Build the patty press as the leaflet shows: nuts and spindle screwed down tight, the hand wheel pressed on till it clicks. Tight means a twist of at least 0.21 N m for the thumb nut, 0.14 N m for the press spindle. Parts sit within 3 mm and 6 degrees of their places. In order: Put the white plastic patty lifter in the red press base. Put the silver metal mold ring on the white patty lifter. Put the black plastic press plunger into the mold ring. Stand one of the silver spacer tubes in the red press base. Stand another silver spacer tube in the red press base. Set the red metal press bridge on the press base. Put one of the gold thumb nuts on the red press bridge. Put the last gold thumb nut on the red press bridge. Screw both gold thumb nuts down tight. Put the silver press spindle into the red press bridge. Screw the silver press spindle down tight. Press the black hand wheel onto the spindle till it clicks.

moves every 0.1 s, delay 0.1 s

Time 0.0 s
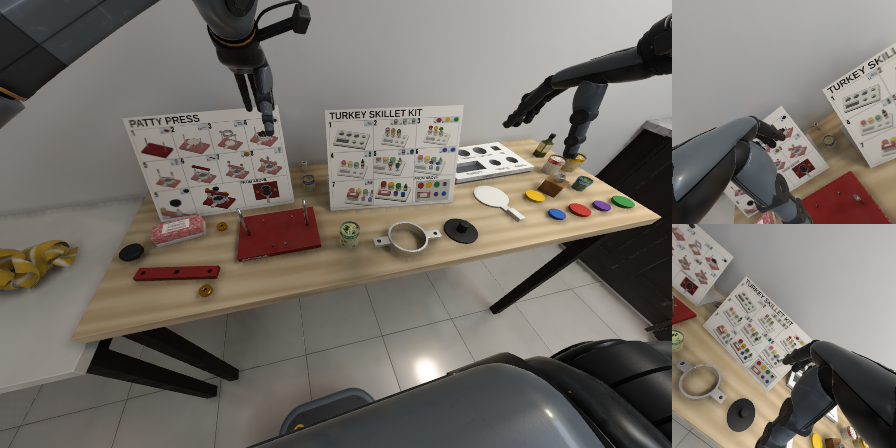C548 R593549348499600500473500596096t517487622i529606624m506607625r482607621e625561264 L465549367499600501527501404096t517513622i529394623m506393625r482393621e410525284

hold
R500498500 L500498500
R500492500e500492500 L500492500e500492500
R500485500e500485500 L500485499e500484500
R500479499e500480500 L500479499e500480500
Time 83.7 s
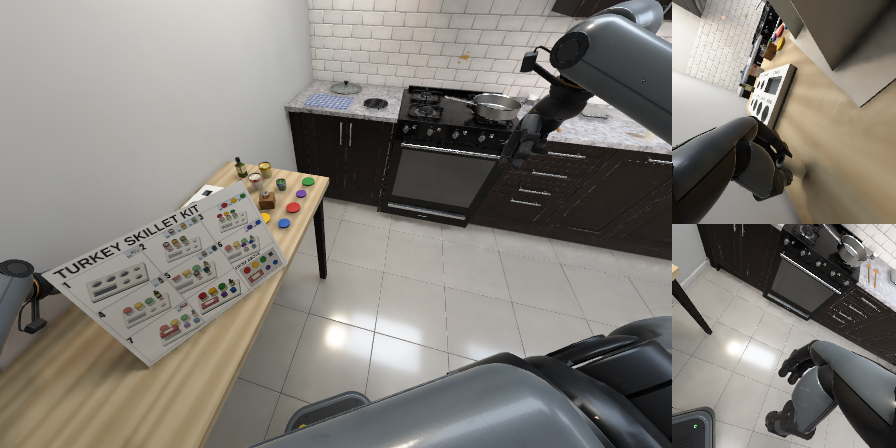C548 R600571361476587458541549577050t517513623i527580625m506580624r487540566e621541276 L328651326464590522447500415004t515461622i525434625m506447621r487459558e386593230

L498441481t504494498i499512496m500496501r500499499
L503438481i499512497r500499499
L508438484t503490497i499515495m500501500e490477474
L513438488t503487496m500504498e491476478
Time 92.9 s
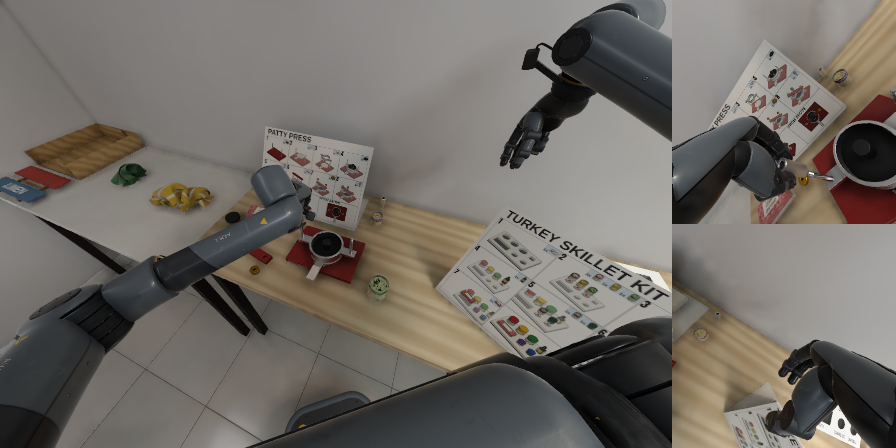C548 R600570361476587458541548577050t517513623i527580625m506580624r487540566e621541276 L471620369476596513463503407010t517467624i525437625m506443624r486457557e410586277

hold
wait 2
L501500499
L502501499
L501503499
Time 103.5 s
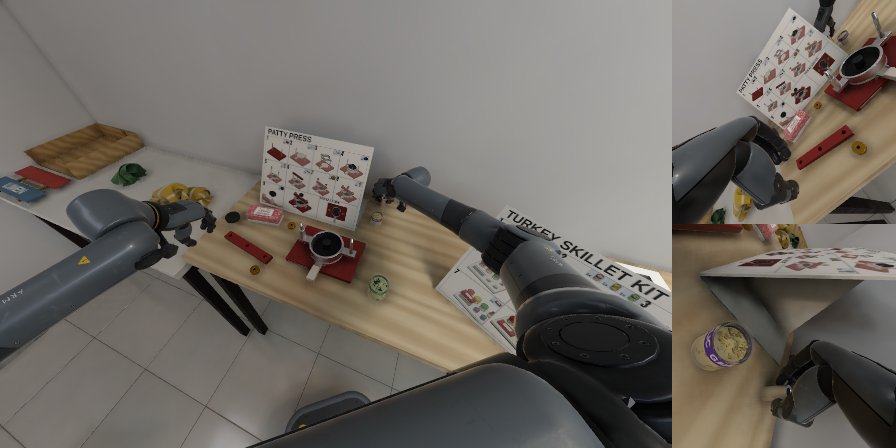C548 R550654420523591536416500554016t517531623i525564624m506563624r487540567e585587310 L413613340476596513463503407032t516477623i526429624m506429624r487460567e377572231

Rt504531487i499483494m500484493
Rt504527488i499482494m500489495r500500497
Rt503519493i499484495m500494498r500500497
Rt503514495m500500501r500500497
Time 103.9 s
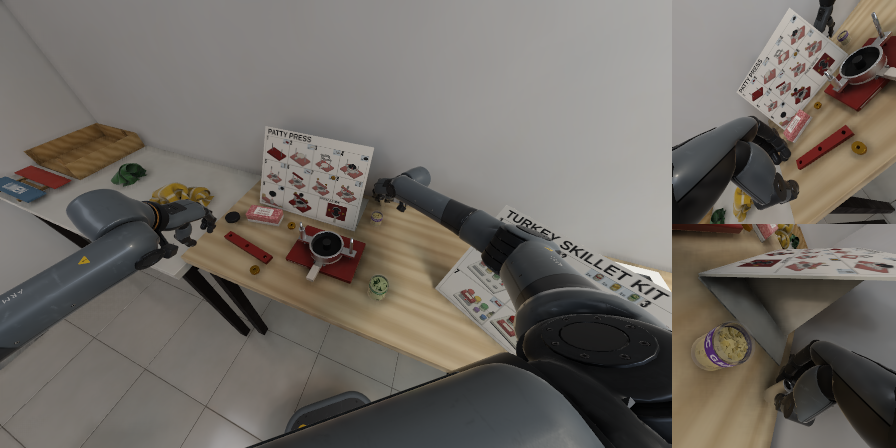C548 R550654420523591536416500554005t516538621i525565625m506554621r487540563e585587310 L413612340476596513463503407032t516477623i526429624m506429624r487460567e377572231

R501497499t503511496i499484495m500501501r500500497
R505484494t503510496i499485495m500501500r500500497
R509469488t503509497i499487496m500501500
R510457476r500501498
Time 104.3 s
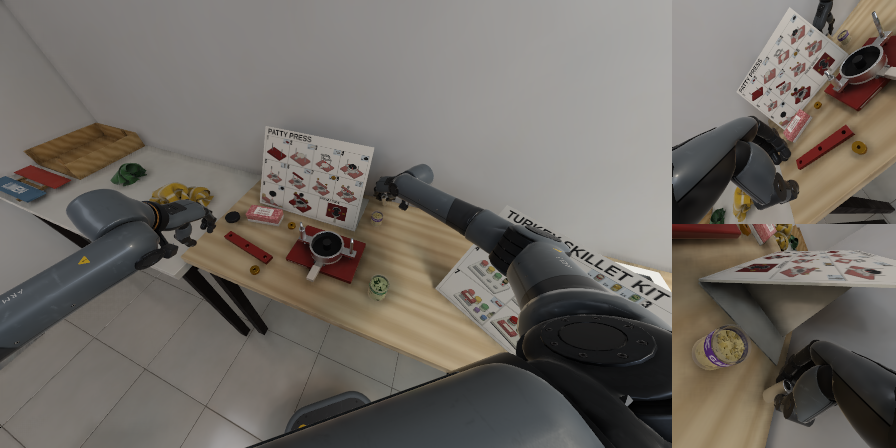C548 R551649418523591536416500554007t516537622i525565625m506556622r487540559e588586308 L413613340476596513463503407032t516477623i526429624m506429624r487460567e377572231

R508451465t503511496i499485495r500501498
R500452457499497501500t504513496i499484495m500499500e540472475
R491457453497494502500t504515495r500501499
R482463451495492503500t504517494i498482494m500497499
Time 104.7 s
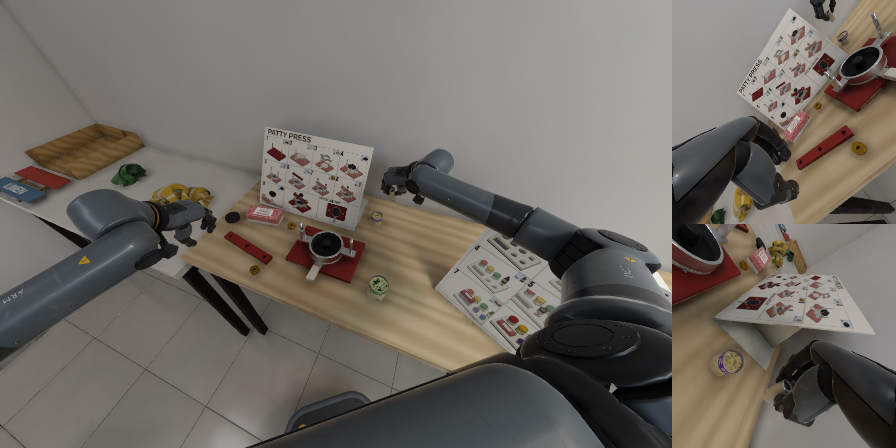C548 R553629403521591536414499551007t516536622i525564625m506555622r487541557e604577299 L413613340476596513463503407032t516477623i526429624m506429624r487460567e376573231

R475469450495490504500r500502499
R470475449494488505500t503516495
R466480449493487505500t504515495i499484495m500499500
R462486450492486505500t504514496i499486496m500500501
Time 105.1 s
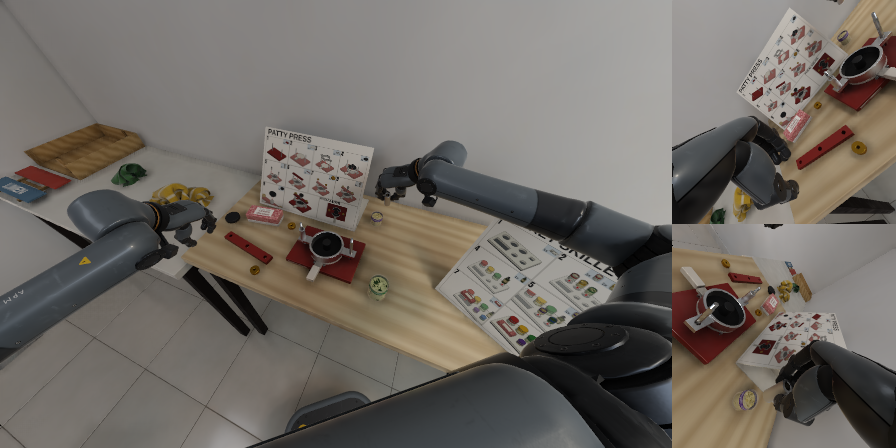C548 R541616382510594532407497538006t516536622i525564625m506554622r486543556e615565290 L413613340476596513463503407032t516477623i526429624m506429624r487460567e377573231

R459493451492486505500t504513496m500501501
R457502454492486504500t503511496i499487496
R457509459493487504500t503509497i499487496m500502500
R465516471495491503500t502507498i499488497
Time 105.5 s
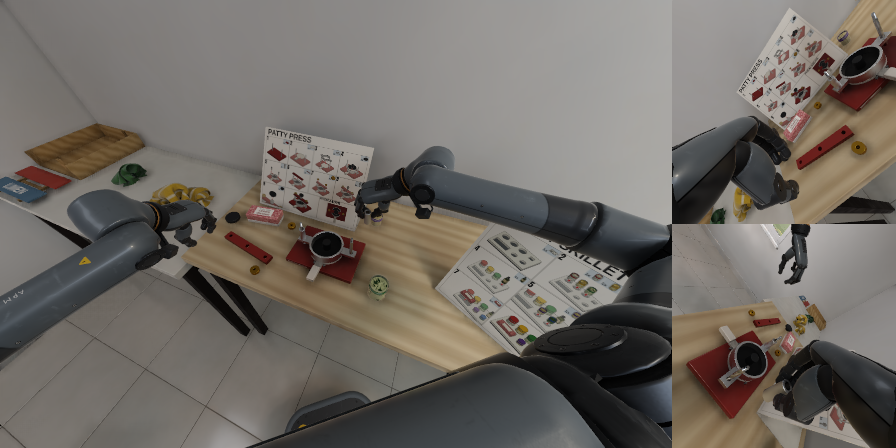C548 R523615361499597523402494518007t517537622i525565625m506555623r486543556e616563289 L413613340476596513463503407032t516477623i526429624m506429624r487460567e377573231

R476518484497495502500t502504499i499490497m500503501
R488512493498497501500t502503499m500503501
R496504498i499489497m500503501
Ri499490497m500501500
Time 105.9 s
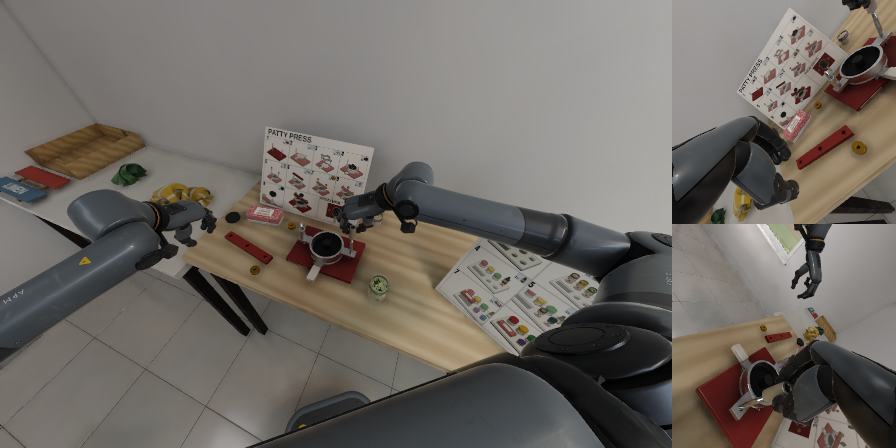C548 R514621354495598519401493511011t517533623i525563625m506559624r486543556e612571292 L413613340476596513463503407032t516477623i526429624m506429624r487460567e377573231

Ri499492498m500498500
R500500499501500500500t502508498m500497499
R500499500505500497500
R499498500509500496500m500499499
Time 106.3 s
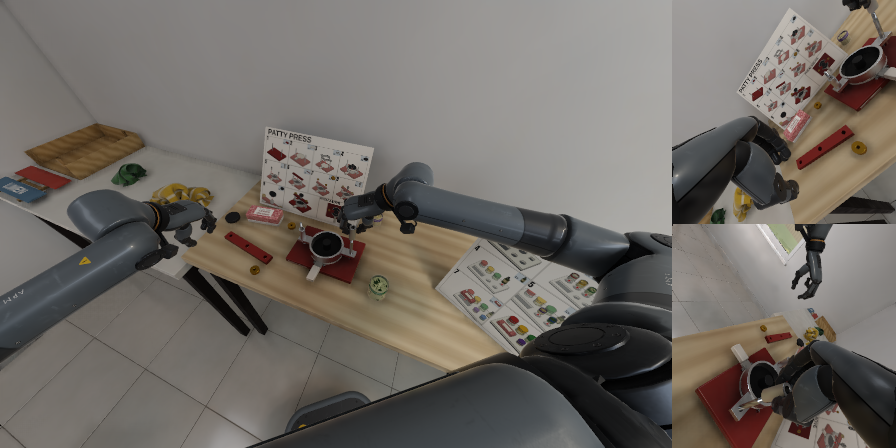C548 R514621354497598522401494511011t517533623i525562625m506557623r486543556e612571292 L413613340476596513463503407032t516477623i526429624m506429624r487460567e377573231

R499498500507500497500
Rt502510497i499491497
hold
hold
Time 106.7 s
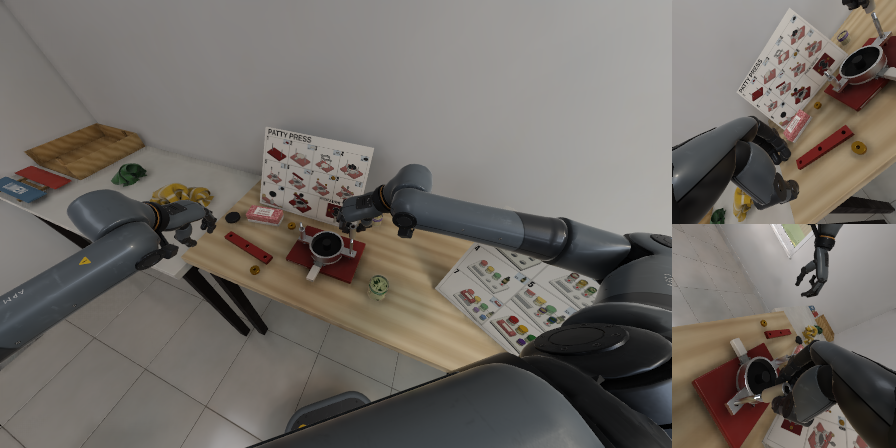C548 R514620354499596528401496511010t517533623i525562625m506558623r486543556e612571292 L413613340476596513463503407032t516477623i526429624m506429624r487460567e377573231

R500500501499500500500
R500500502497500501500m500498499
R500501502496500501500
R500503501
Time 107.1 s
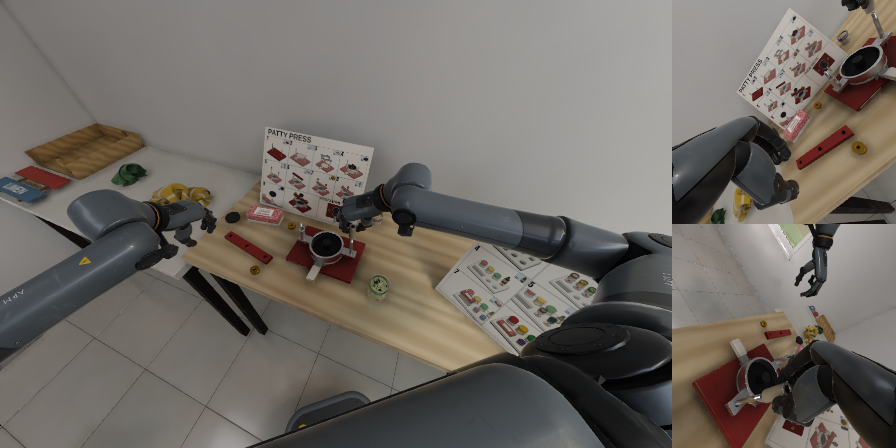C548 R514621355498597524401496511010t517533623i525562625m506557623r486543556e612571292 L413613340476596513463503407032t516477623i526429624m506429624r487460567e377573231

R500504500
R500505499
R500505499
R500505500
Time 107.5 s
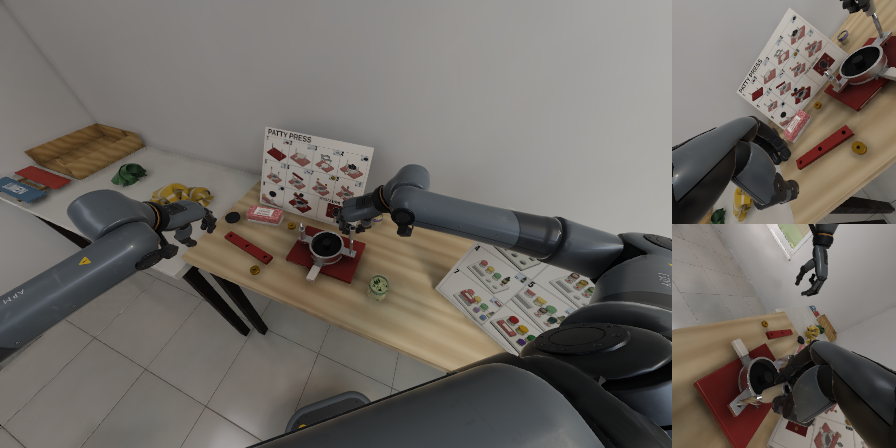C548 R514623355499597524401496511010t517533623i525562625m506557623r486543556e612572292 L413613340476596513463503407032t516477623i526429624m506429624r487460567e377573231

R500505500
R500505500t503510497m500499500
R500504500
R500504500
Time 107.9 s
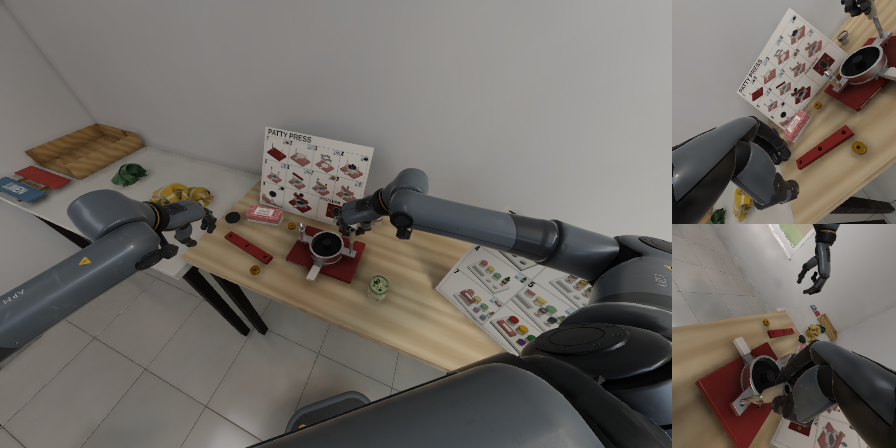C548 R514625355499597524401496511010t517533623i525562625m506557623r486543556e611573292 L413613340476596513463503407032t516477623i526429624m506429624r487460567e377573231

R500504500
R500505500
R500505500
R500505500
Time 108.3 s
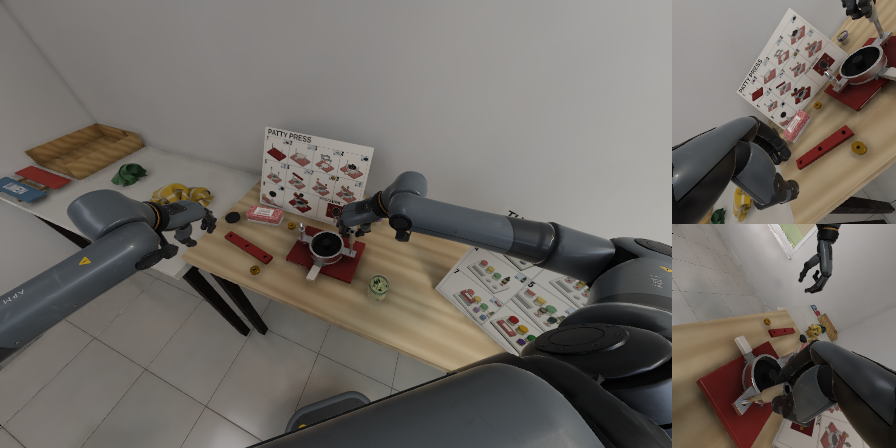C548 R514627355498597524401496511010t517533623i525562625m506557623r486543556e611574292 L413613340476596513463503407032t516477623i526429624m506429624r487460567e377573231

R500505500
R500505499
R500504500
hold
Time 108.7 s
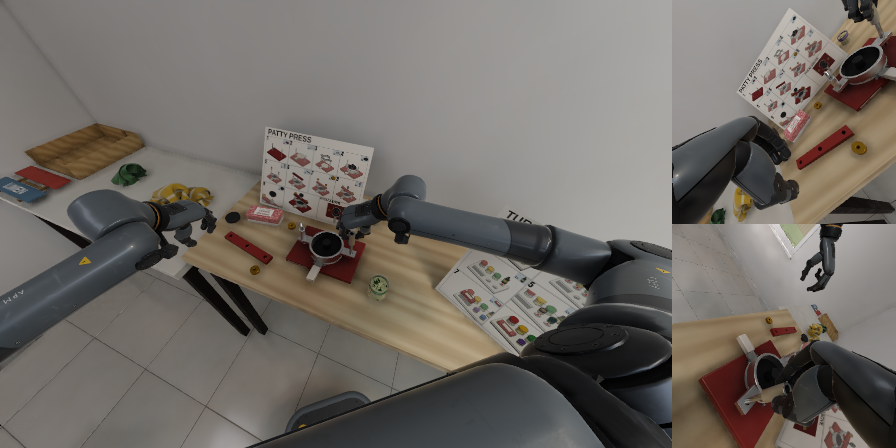C548 R514629355499597524401496511010t517533623i525562625m506557623r486543556e611575292 L413613340476596513463503407032t516477623i526429624m506429624r487460567e377573231

hold
R500499500
hold
Rt501509498m500500501
R500503500
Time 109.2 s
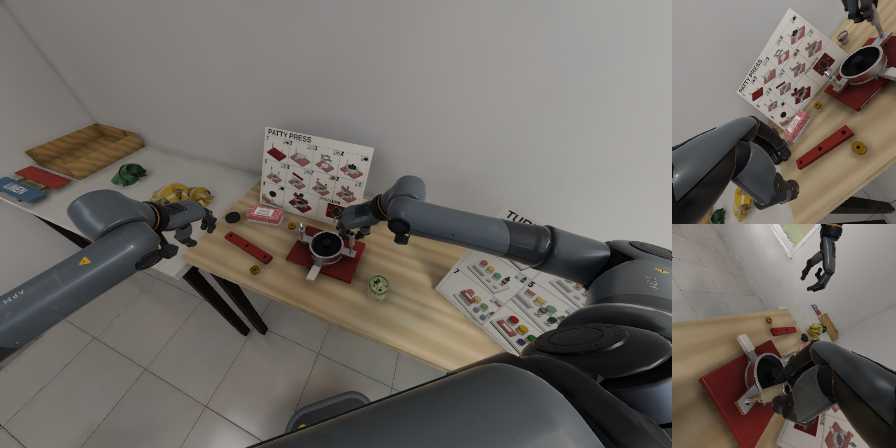C548 R514629355499597524401496511010t517533623i525562625m506558624r486543556e611575292 L413613340476596513463503407032t516477623i526429624m506429624r487460567e377573231

R500516500
R500530500
R500529501t502506498i500494498m500501499
R500521501t502505499m500500499
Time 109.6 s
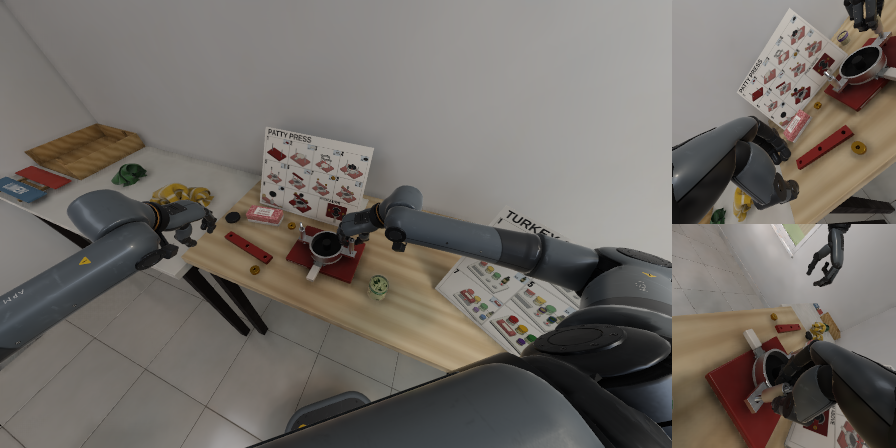C548 R514639355499597523401496511011t517533623i525562625m506558624r486543556e609580291 L413613340476596513463503407032t516477623i526429624m506429624r487460567e377573231

R500511501i500495498r500499501
Rt501507498i499494498 L500500500
Rt501510497i499493498m500498499
Rt502513497i499492498m500497499
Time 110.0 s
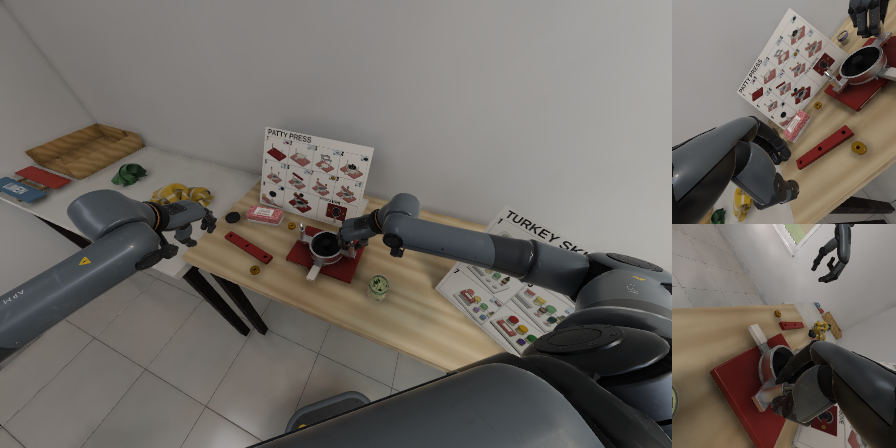C548 R514642355499597524401496511011t517532623i525562625m506557623r486542557e609581291 L413613340476596513463503407032t516477623i526429624m506429624r487460567e377573231

Rt502510497i499493498m500498499
Rt501503499i500497499m500501500
Rt500499500i500500499m500502501
Rt500498500i500501500m500503501
Rt500497500i500502500m500503501
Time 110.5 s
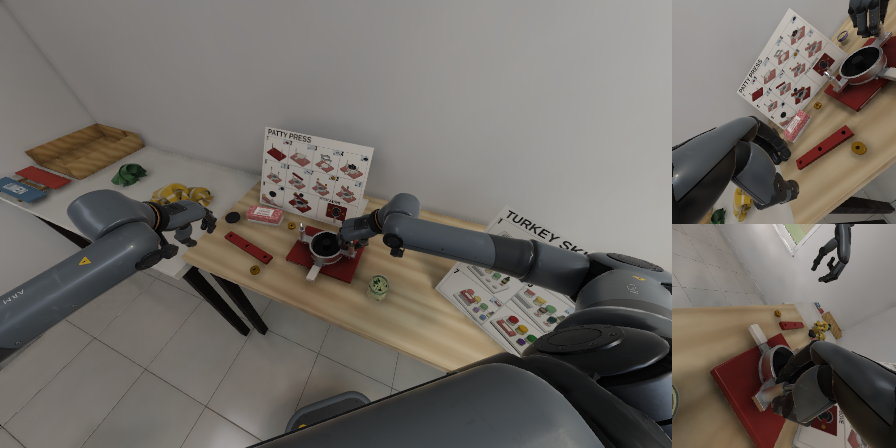C548 R514642355499597524401496511012t517532623i525563624m506558623r486542557e609581291 L413613340476596513463503407032t516477623i526429624m506429624r487460567e377573231

Rt500497500i500502500m500504500
Rt500494500i501505500m500508500r500499501
Rt500493500i501506500m500510500r500499505
Rm500508501r500499505
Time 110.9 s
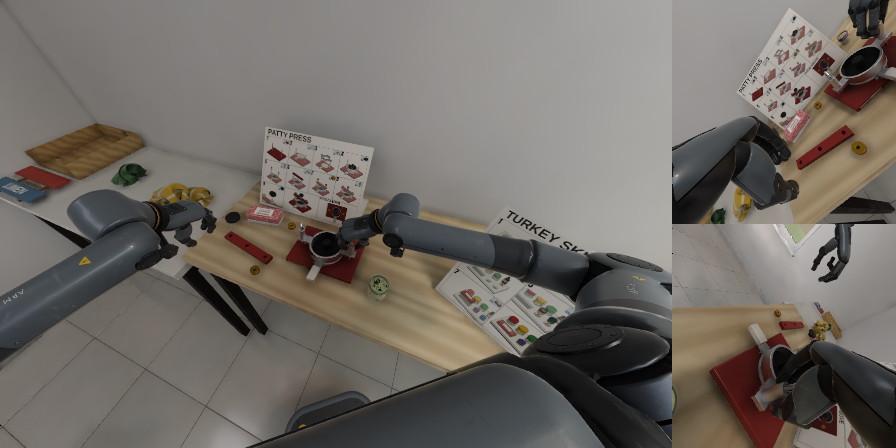C548 R514642355499597524401496511022t517527623i525567625m506564624r487542558e609581291 L413613340476596513463503407032t516477623i526429624m506429624r487460567e377573231

Ri500503500m500505501r500499506
Rr500499505
hold
Rr500500502
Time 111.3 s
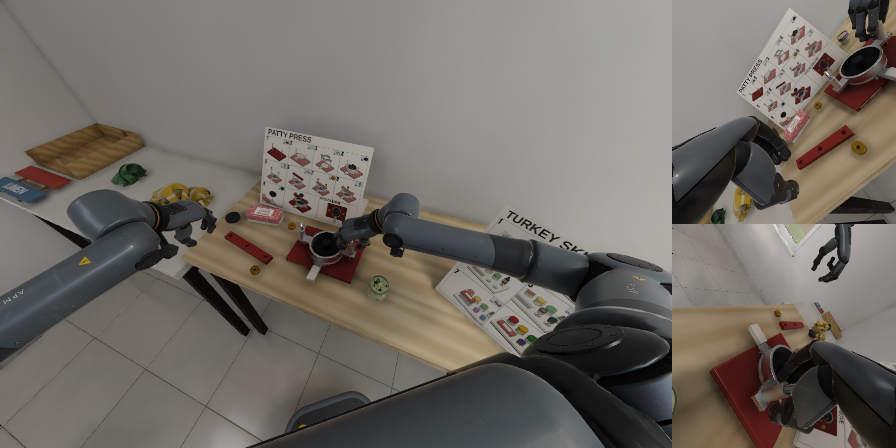C548 R514642355499597524401496511031t517523623i526571625m506571625r487540565e609581291 L413613340476596513463503407032t516477623i526429624m506429624r487460567e377573231

Rr500500501
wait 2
R500482500
R500462500
R501447500
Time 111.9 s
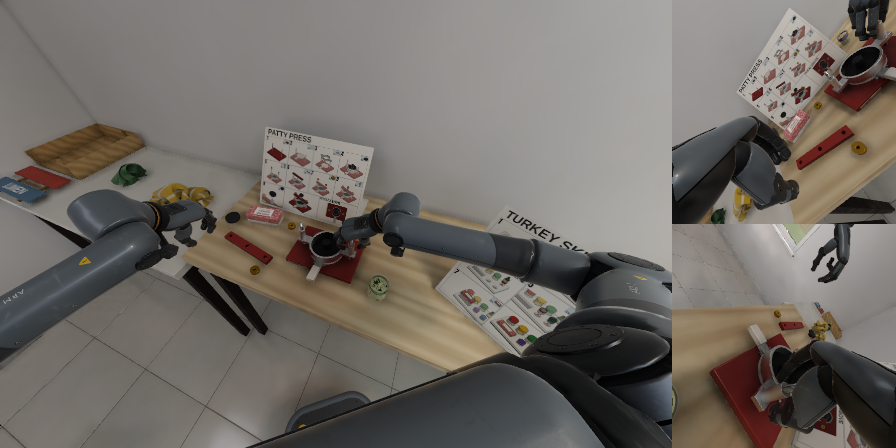C548 R514636355499597524401496511032t517523623i526571625m506571625r487540566e610577291 L413613340476596513463503407032t516477623i526429624m506429624r487460567e377573231

R501439501
R503436506
R506442513
R511469527
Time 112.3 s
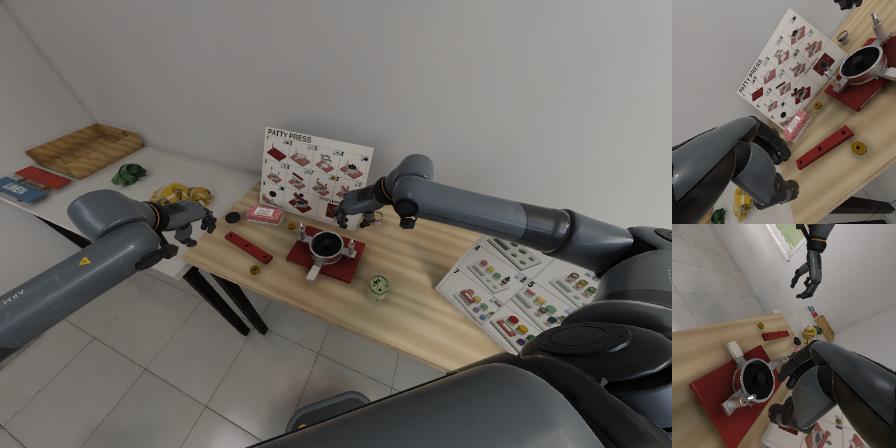C548 R515610357498597524401496511032t517523623i526571625m506571625r487540566e612565294 L413613340476596513463503407032t516477623i526429624m506429624r487460567e377573231

R515499539
R514519534
R509524522
R505517509
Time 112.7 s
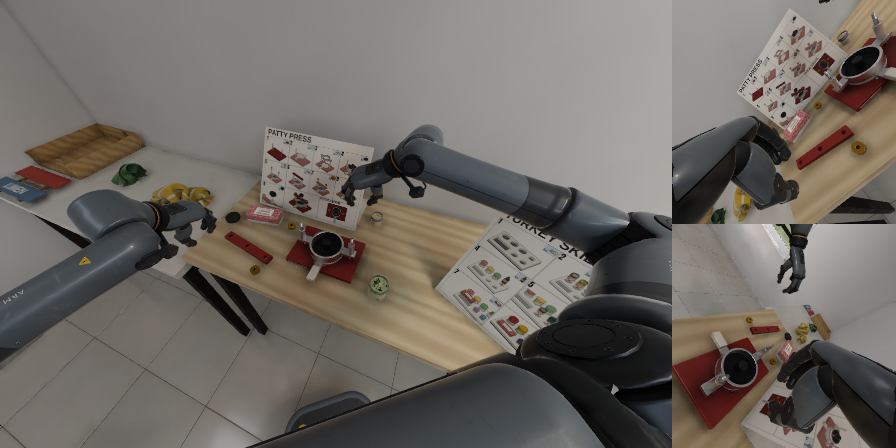C548 R520608369498597523401496511032t517523623i526571625m506571625r487540566e609567297 L413613340476596513463503407032t516477623i526429624m506429624r487460567e377573231

hold
hold
hold
B500500499
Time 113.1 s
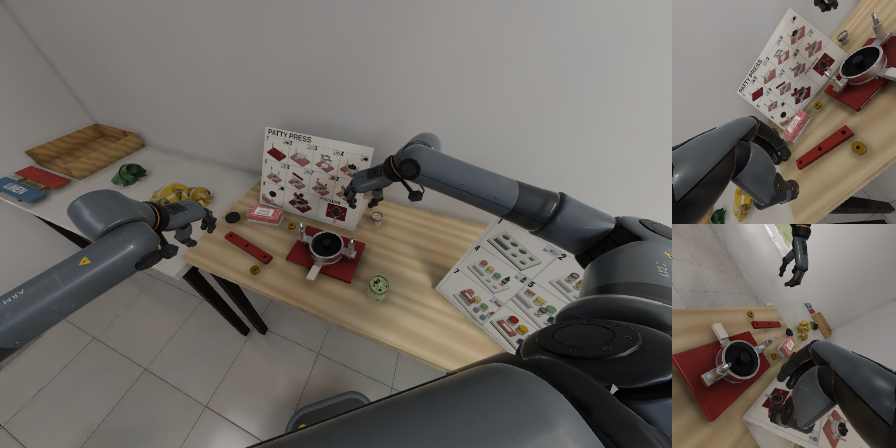C548 R521613372498597524401496511032t517523623i526571625m506571625r487540566e609569298 L413613340476596513463503407032t516477623i526429624m506429624r487460567e377573231

B500500491
B500500476
L501499500 B500500458
R503500500 B500500445
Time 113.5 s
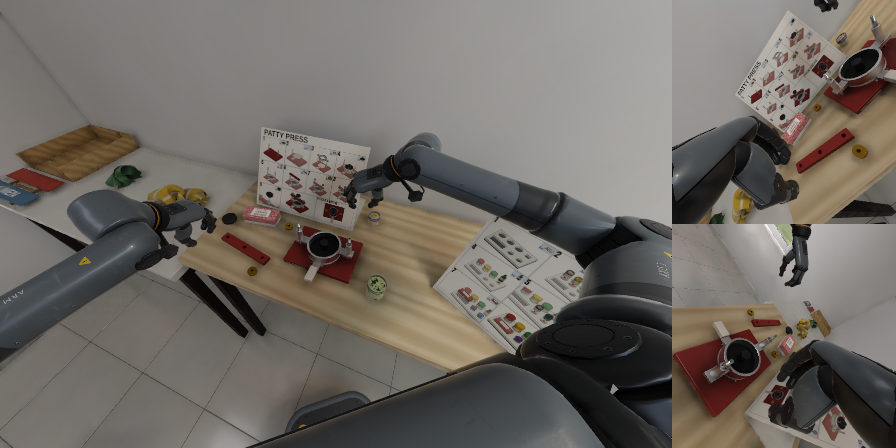C548 R521613372499597524401496511032t517523623i526571625m506571625r487540566e609569297 L414613340476596513463503407032t516477623i526429624m506429624r487460567e377573231

R504500500500501501500 L503499501500500501500 B500500436
L503500501 B500500432
B500500432
B500500438
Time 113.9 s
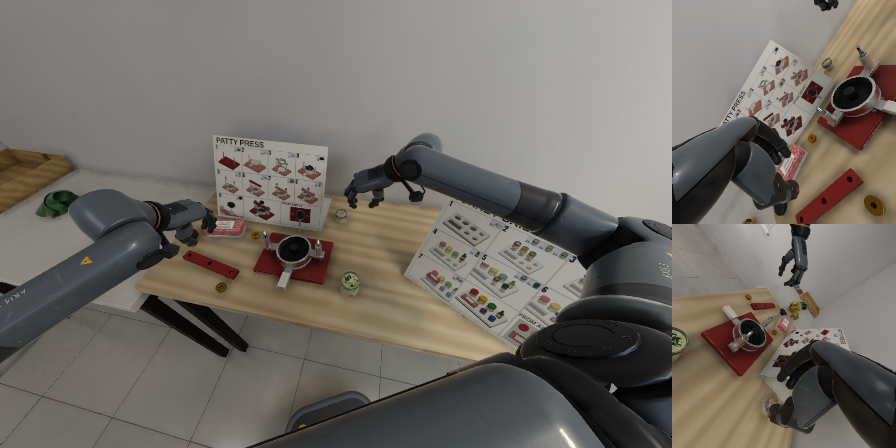C548 R521613372498597524401495512032t517523623i526571625m506571625r487540566e611569294 L414613340476596513463503407032t516477623i526429624m506429624r487460567e377573234

B500500447
B500500460
R498500500 L498500499 B500500476
hold
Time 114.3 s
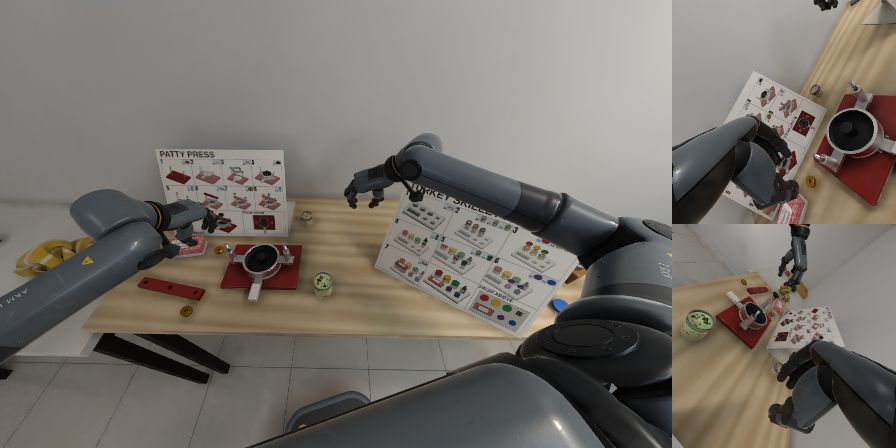C548 R521613372498597524401495512032t517523623i526571625m506571625r487540566e609569296 L414613340476596513463503407032t516477623i526429624m506429624r487460567e376573232

R497500500 L497500499
hold
hold
hold
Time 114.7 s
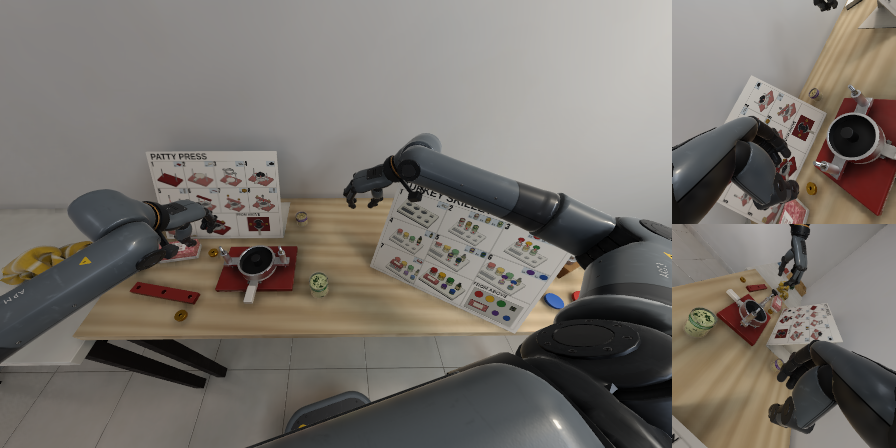C548 R521613372498597524401495512032t517523623i526571625m506571625r487540566e609569297 L413613340476596513463503407032t516477623i526429624m506429624r487460567e377573231

hold
hold
hold
R507485499499506498500t500499500i500501500m500502500
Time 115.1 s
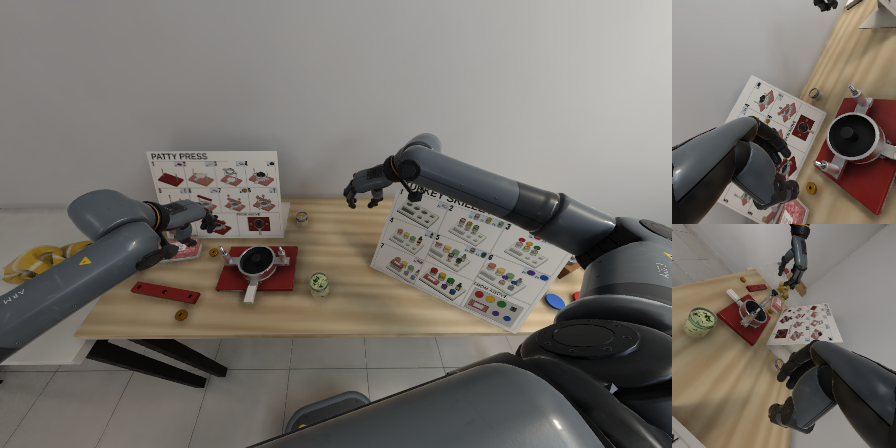C548 R521613372498597524401495512032t517523623i526571625m506571625r487540566e608569297 L413613340476596513463503407032t516477623i526429624m506429624r487460567e376573231

R516470497498513497500t500493500i501507500m500507500
R526463496496521496500t500488500i501512500m500512500
R535465495494527494500t500487500i501512500m500512500
R538467495493530494500
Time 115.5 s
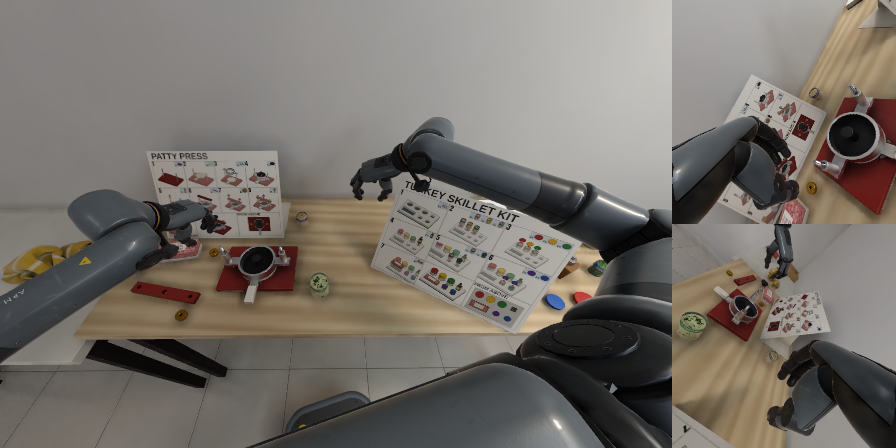C548 R528602371506598520405500530044t517517623i526577625m506577625r487540566e613561294 L413613340476596513463503407032t516477623i526429624m506429624r487460567e377573231

R538471496492530494500t500496500
R539474497492530495500
R539476497492530496500
R540478497491530497500
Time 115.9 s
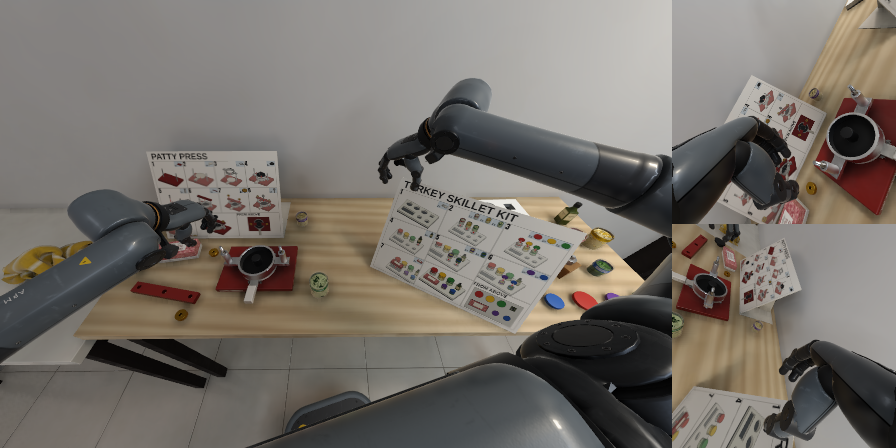C548 R547588368520598500432514572060t517508623i527585625m506585625r487540566e617544286 L413613340476596513463503407032t516477623i526429624m506429624r487460567e377573231

R541479497490530498500
R541481497491530499500
R541483497491530500500
R542486497491530501500
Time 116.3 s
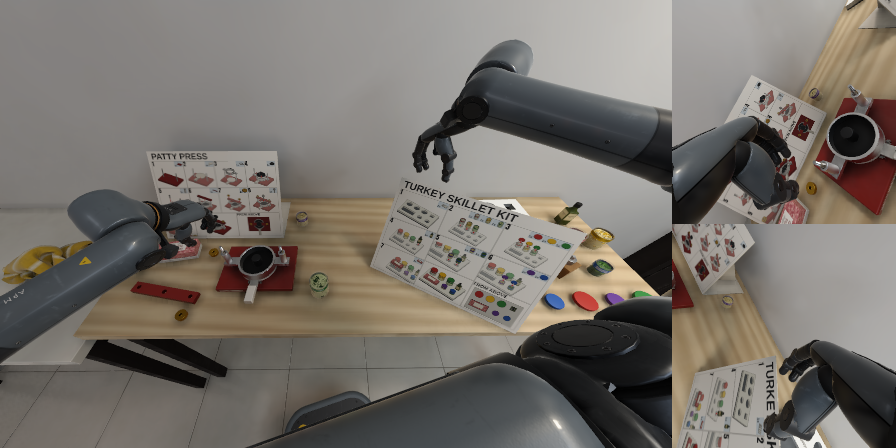C548 R563580367518596480466525591060t517508623i527585625m506585625r487540566e618537283 L413613340476596513463503407032t516477623i526429624m506429624r487460567e377573231

R542488496491530502500
R542492496491530503500
R543496496491530504500
R543506495492530505500
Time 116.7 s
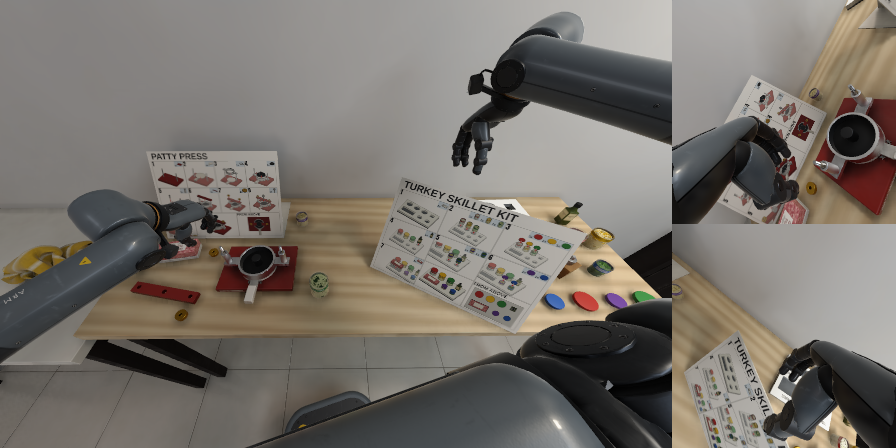C548 R581574364501593462508537592060t517508623i527585625m506585625r487540566e617529278 L413613340476596513463503407032t516477623i526429624m506429624r487460567e377573231

R540514495494528505500
R528522496496520503500
R515525498498510502500
R506517499499504501500
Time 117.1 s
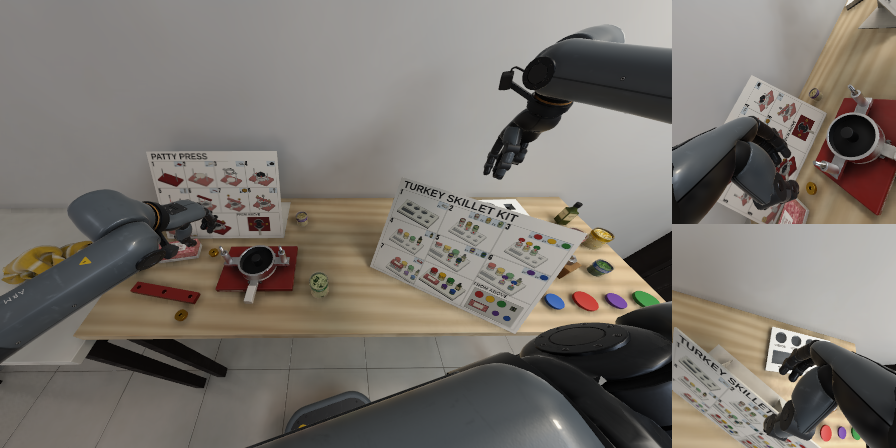C548 R596580362478588457540548578060t517508623i527585625m506585625r487540566e616522274 L413613340476596513463503407032t516477623i526429624m506429624r487460567e377573231

hold
R499500500
hold
hold
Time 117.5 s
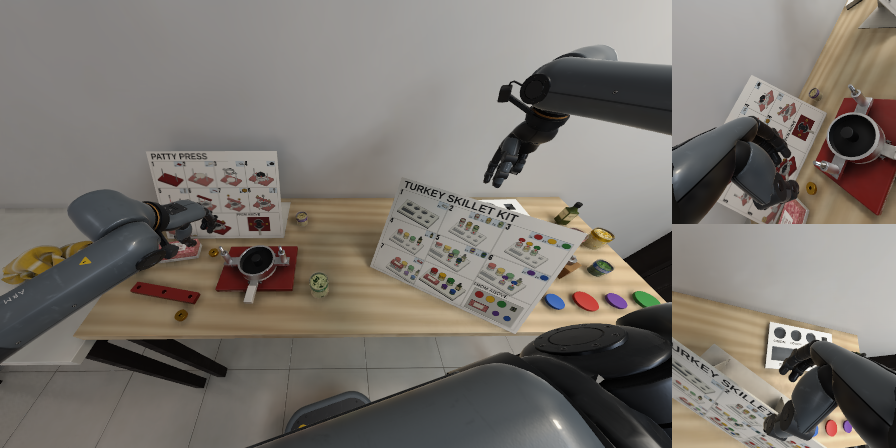C548 R598584362476587457542549576060t517508623i527585625m506585625r487540566e616522273 L413613340476596513463503407032t516477623i526429624m506429624r487460567e377573231

hold
R498508496
R495517492
R494520490
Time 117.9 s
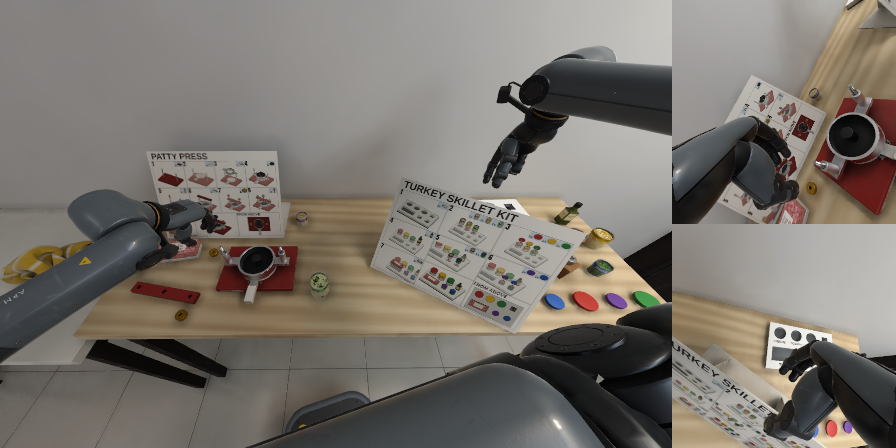C548 R597585361476587458542549577060t517508623i527585625m506585625r487540566e615522273 L413613340476596513463503407032t516477623i526429624m506429624r487460567e377573231

R495519490
R495520490
R495520490
R495520491
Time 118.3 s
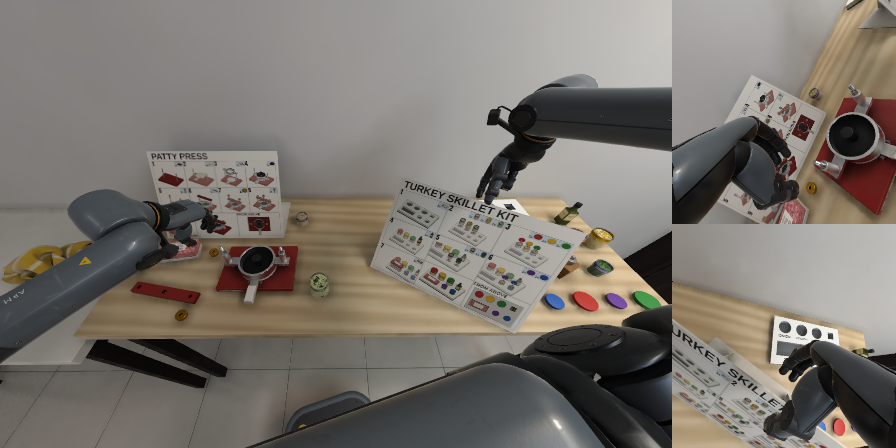C548 R595594357476587458542549577060t517508623i527585625m506585625r487540566e614518271 L413613340476596513463503407032t516477623i526429624m506429624r487460567e377573231

R495518491
R497511494
hold
R500500500
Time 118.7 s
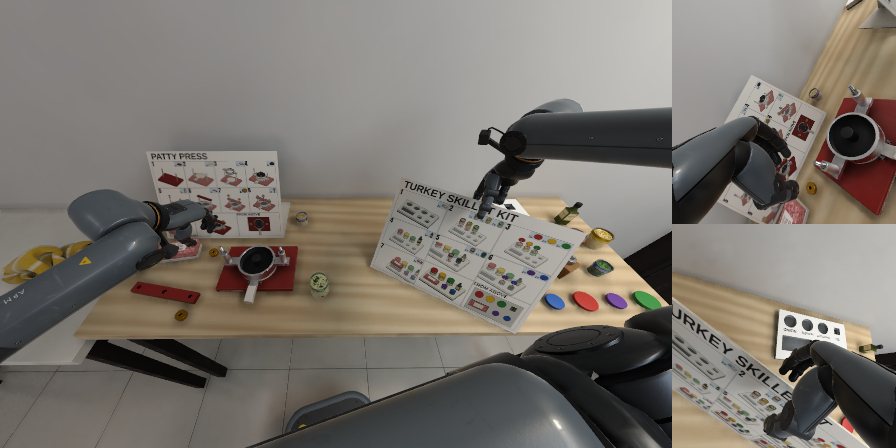C548 R593601354476587458542549577060t517508623i527585625m506585625r487540566e614517270 L413613340476596513463503407032t516477623i526429624m506429624r487460567e377573231

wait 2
Rt500506500i500495500m500495500
hold
Rt500506500i500495500m500495500
Rt500504500i500495500m500495500
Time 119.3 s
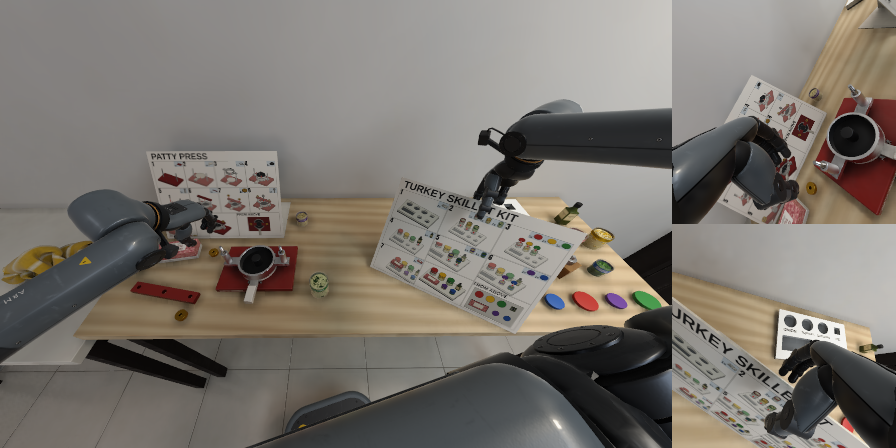C548 R593601354476587458542549577052t517512623i527581625m506582625r487540566e614517270 L413613340476596513463503407032t516477623i526429624m506429624r487460567e377573231

Rt500504500i500495500m500495500
Rt500504500i500495500m500495500
Rt500504500i500495500m500495500
Rt500504500i500495500m500495500
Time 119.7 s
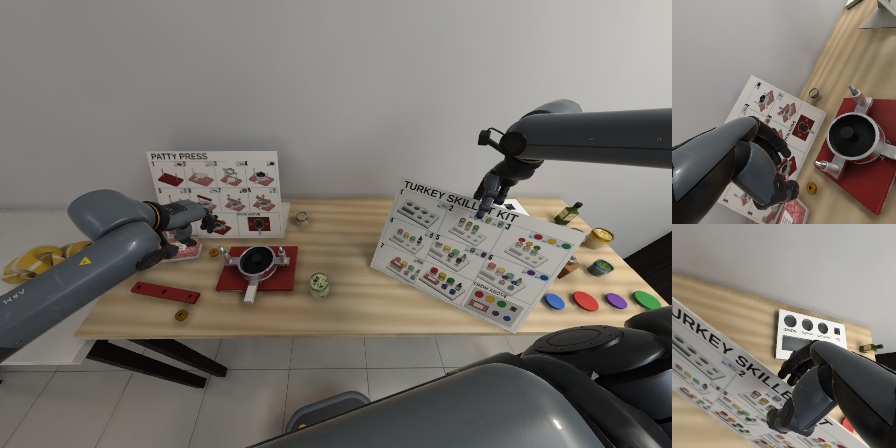C548 R593601354476587458542549577042t517517623i526576625m506576625r487540566e614517270 L413613340476596513463503407032t516477623i526429624m506429624r487460567e377573231

Rt500504500i500495500m500495500
Rt500504500i500495500m500495500
Rt500504500i500495500m500495500
Rt500504500i500495500m500495500
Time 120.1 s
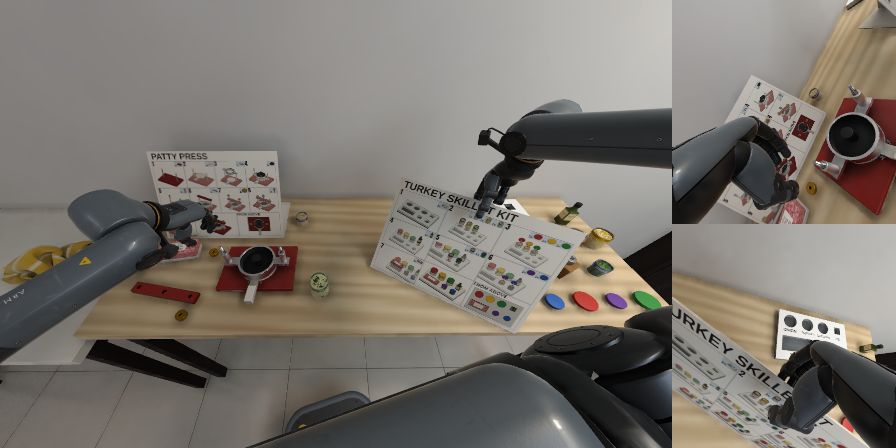C548 R593601354476587458542549577031t517522624i526569625m506570625r487540566e614517271 L413613340476596513463503407032t516477623i526429624m506429624r487460567e377573231

Rt500504500i500495500m500495500
Rt500504500i500495500m500495500
Rt500504500i500495500m500495500
Rt500504500i500495500m500495500
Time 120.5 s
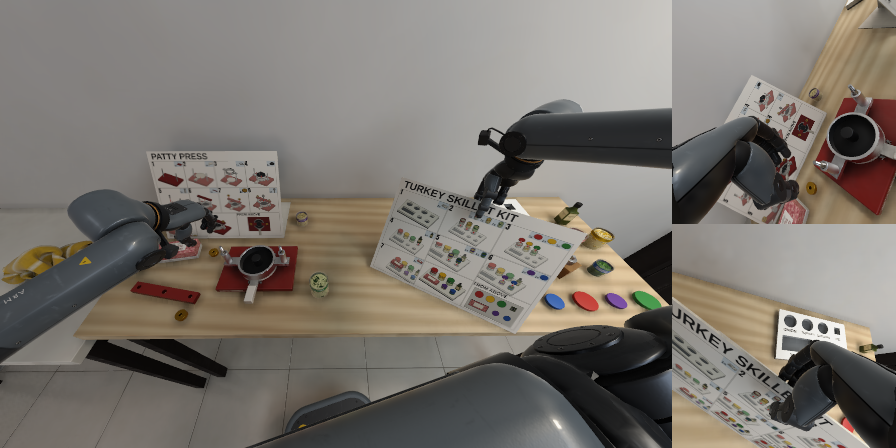C548 R593601354476587458542549577021t517526624i525563625m506563625r487540566e614517271 L413613340476596513463503407032t516477623i526429624m506429624r487460567e377573231

Rt500505500i499495500m500495500
Rt500505500i499495500m500495500
Rt500505500i499494500m500494500
Rt500505500i499494500m500494500
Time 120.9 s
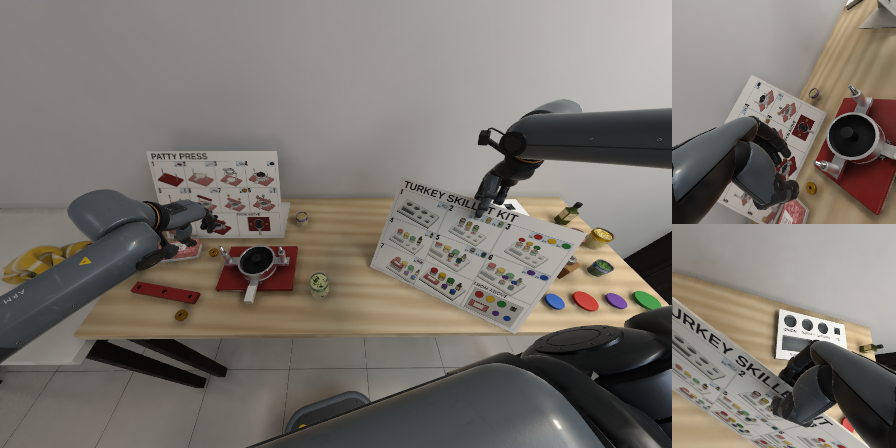C548 R593601354476587458542549577009t517531624i524557625m506557625r487540566e614517271 L413613340476596513463503407032t516477623i526429624m506429624r487460567e377573231

Rt500505500
Rt500505500
Rt500507498i500496498m500496498
Rt502519492i499489495m500491494r500500498
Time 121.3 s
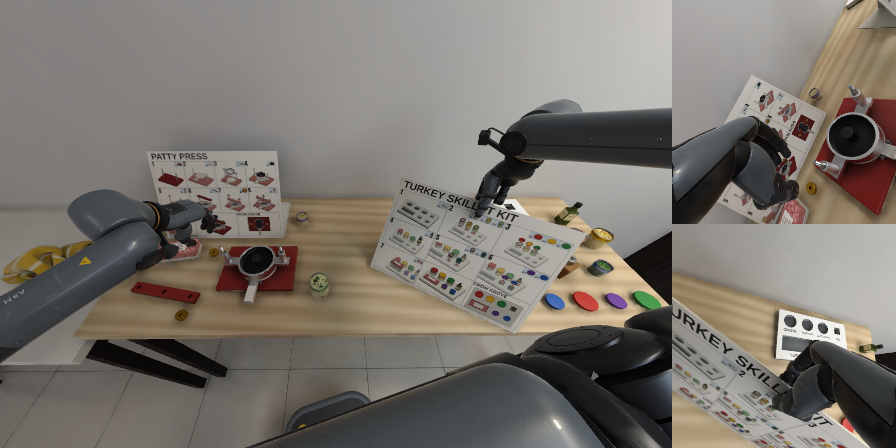C548 R593601354476587458542549577000t517536624i524552625m506552625r487540566e614517271 L413613340476596513463503407032t516477623i526429624m506429624r487460567e377573231

Rt504529486i499484492m500485491r500500497
R500500500t504531485i499483492m500485491
Ri499483492m500485491r500500497
Rr500500497
Rt505530485
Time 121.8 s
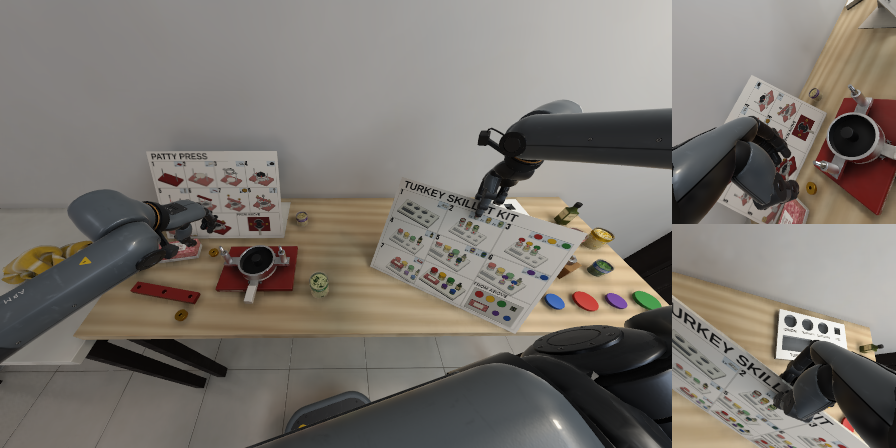C548 R593601354476587458542548577000t516538623i524551624m506551624r487540563e614517270 L413613340476596513463503407032t516477623i526429624m506429624r487460567e377573231

Rr500500497
hold
hold
Rr500501498
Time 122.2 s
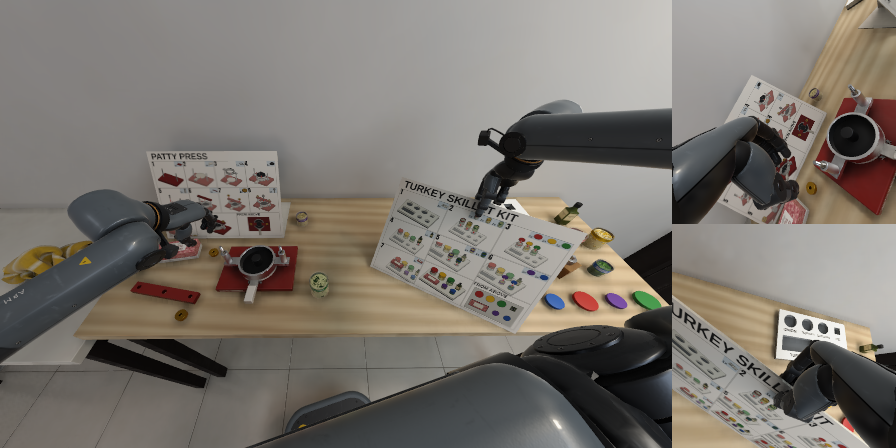C548 R593601354476587458542548577000t516538623i524551624m506551624r487540560e614517270 L413613340476596513463503407032t516477623i526429624m506429624r487460567e377573231

hold
hold
Rr500501499
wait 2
R498493495
R495486490
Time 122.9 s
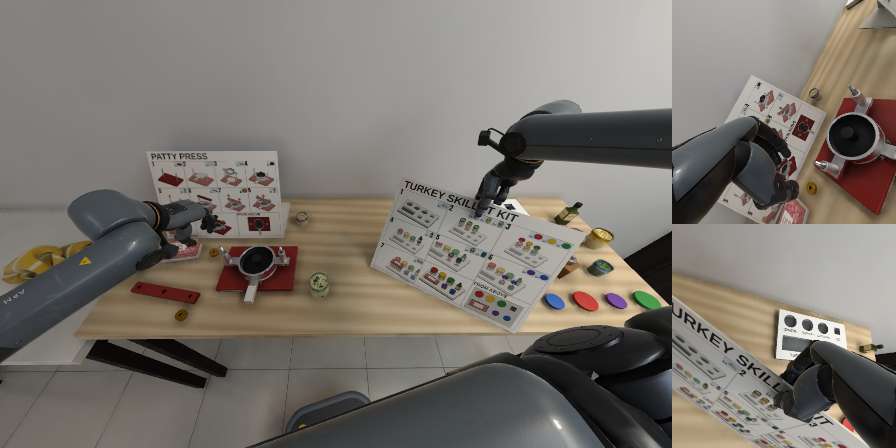C548 R593601353476587458542549577000t516538623i524551624m506551624r487542557e613515269 L413613340476596513463503407032t516477623i526429624m506429624r487460567e377573231

R493479487
R491475485
R493472489
R493473495499499500500
